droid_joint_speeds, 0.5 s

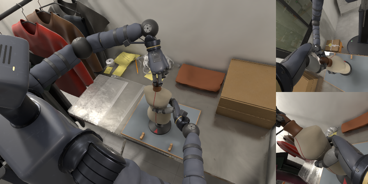R joints 17 45 -39 93 136 -34 -12, 494 -102 231, -19 97 -17, 98 19 0, 70, tips 15 4 124, 21 90 125, 5 88 125, -13 87 121, -28 106 101. L joints 87 2 -75 62 116 -89 -70, 497 -100 395, -1 0 -100, 66 75 -1, 20, tips 15 -27 124, 24 -61 125, 7 -64 125, -10 -43 56, -22 -42 51. Torso joints 793. Base. Camera 44 -444 1005, 45 47 -76, 59 -79 -14

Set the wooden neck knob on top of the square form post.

[0.00, 0.01, 0.00, 0.01, 0.00, 0.01, 0.01, 0.43, 0.000, 0.000, 0.000, 0.000, 0.000, 0.000, 0.000, 0.000, 0.000, 0.000, 0.000, 0.000, 0.000, 0.000, 0.000, 0.06, 0.33, -0.13, 0.59, -0.25, 0.65, 1.12, 0.63, 0.001, 0.029, 0.002, 0.003, -0.032, 0.002, 0.000, -0.024, 0.002, 0.001, -0.001, 0.007, -0.001, 0.002, 0.006, -0.002, 0.000, 0.000, 0.000]
